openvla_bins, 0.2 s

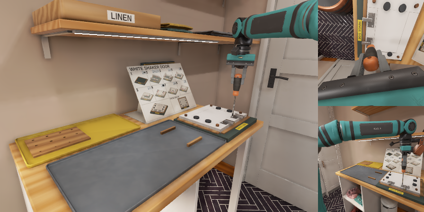R 358 -112 834, -1 95 30, -89 -15 43, 31. Base. Camera 352, 1 -95 -30

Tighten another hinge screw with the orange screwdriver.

128 128 128 127 209 153 59 128 128 128
